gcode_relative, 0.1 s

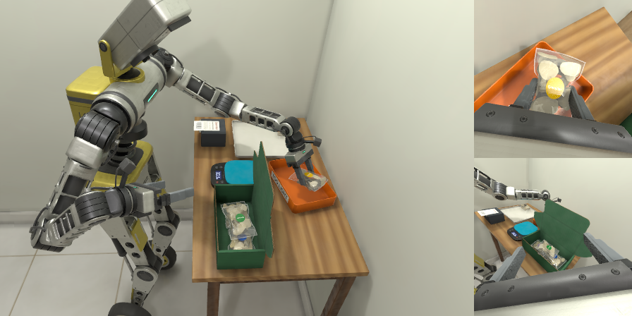R 276 -295 342, 59 75 -29, 79 -46 41, 110. L 648 117 98, 47 -27 -84, -50 -87 0, 55. Base. Camera 506 -899 971, -10 77 -63, 98 18 7

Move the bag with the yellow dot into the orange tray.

T2 G91 G1 X0.3 Y-0.4 Z0.1 A0.0 B0.0 C0.0 S54.5
